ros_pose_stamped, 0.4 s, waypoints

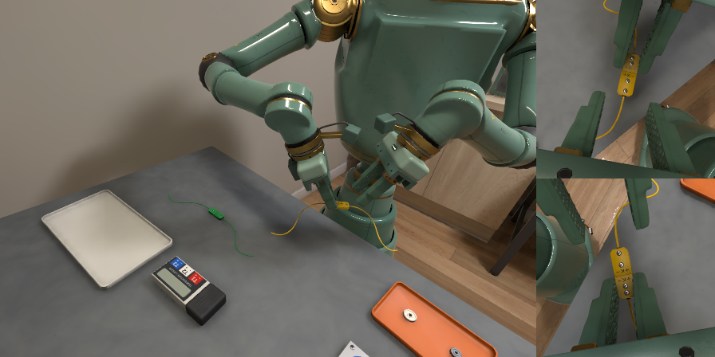R 400 -219 115, 1 50 -87, 100 -1 1, 15. L 400 -162 139, 0 -50 -87, -100 0 0, 38. Camera 861 -330 459, -83 -4 -56, -8 99 6
right_pose: {position: {x: 0.4000, y: -0.2195, z: 0.1148}, orientation: {x: -0.687, y: -0.680, z: -0.185, w: 0.178}}
right_gripper: {position: 0.0148}
left_pose: {position: {x: 0.3996, y: -0.1623, z: 0.1388}, orientation: {x: 0.684, y: -0.682, z: 0.183, w: 0.183}}
left_gripper: {position: 0.0383}

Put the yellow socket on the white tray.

right_pose: {position: {x: 0.4058, y: -0.2733, z: 0.1156}, orientation: {x: -0.720, y: -0.645, z: -0.194, w: 0.170}}
right_gripper: {position: 0.0000}
left_pose: {position: {x: 0.3990, y: -0.1352, z: 0.1574}, orientation: {x: 0.678, y: -0.688, z: 0.181, w: 0.186}}
